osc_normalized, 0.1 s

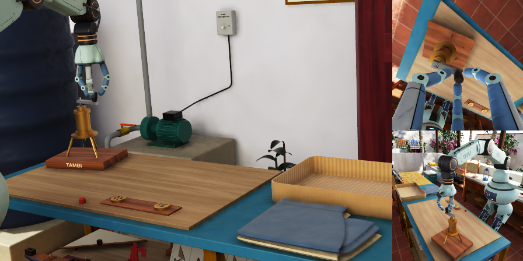R 635 198 924, -1 -1 -100, 9 -100 1, 29, tips 0 -22 146, 20 11 147, -20 11 147. Base. Camera -817 -1232 1244, 79 57 -23, 57 -82 -8

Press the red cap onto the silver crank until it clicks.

[-0.003, -0.004, 0.048, 0.000, 0.000, 0.000, 0.58, 0.000, 0.000, 0.000, 0.000, 0.000, 0.000, 0.000, 0.000, 0.000, 0.000, 0.000, 0.000]
